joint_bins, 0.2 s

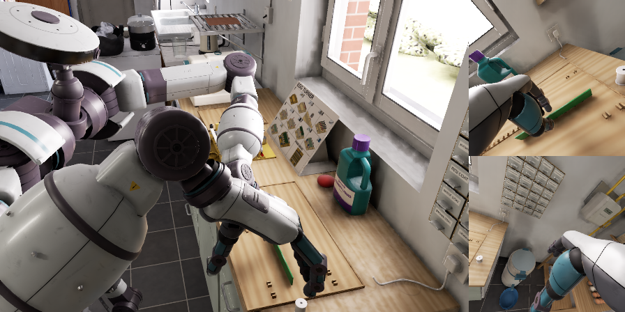R joints 98 72 -45 112 78 -94 34, 622 -423 478, 0 0 -100, 100 0 0, 119, tips 21 -14 152, 30 130 154, 6 130 155. L joints 111 37 -114 123 45 -84 116, 618 82 87, 1 -1 -100, -94 -35 0, 16, tips 22 -40 154, 30 -76 155, 6 -76 154. Torso joints 519. Base. Camera 644 -823 922, -14 84 -52, 99 17 1

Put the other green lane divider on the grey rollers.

128 128 128 128 128 128 128 255 128 128 128 128 128 128 128 128 128 126 128 127 125 126 130 127 34 128 128 128 128 128 128 128 128 128 128 128 128 128
